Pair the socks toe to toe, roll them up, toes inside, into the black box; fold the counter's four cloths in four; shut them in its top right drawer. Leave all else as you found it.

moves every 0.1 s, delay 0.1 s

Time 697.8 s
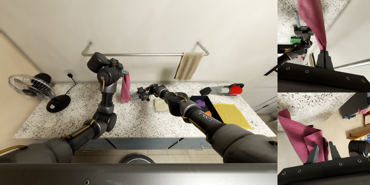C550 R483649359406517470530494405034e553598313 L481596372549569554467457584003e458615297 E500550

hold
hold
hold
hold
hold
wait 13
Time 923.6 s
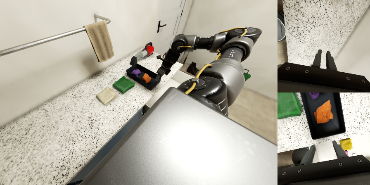C552 R539628386481597516566500575058e607543349 L377598242477587544427454551016e369520159 E452552

R442500506504500504500
R442500505503500503500
R442500504503500503500
R444503497e454520523
R447505489500500499500e448510523
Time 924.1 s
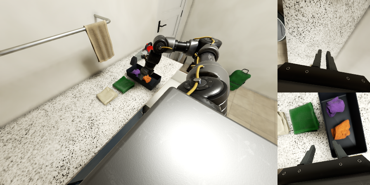C552 R508628388475594522566500575058e587557363 L377598242477587544427454551016e369520159 E452552

R448504486498500498500e445504521
R448504485498500498500e443496518
R449506485498500498500e442492514
R451505487499500498500e445486511
R452505487498500498500e443483507
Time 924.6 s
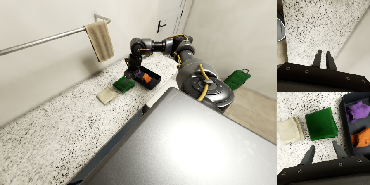C552 R478631380478596519566500575058e552556374 L377598242477587544427454551016e369520159 E452552

R454505487498500498500e443480503
R457507485498500496500e441479499
R460511483499500494500e440486495
R463512483499501494500e444497491
R465514482498501493500e443498488
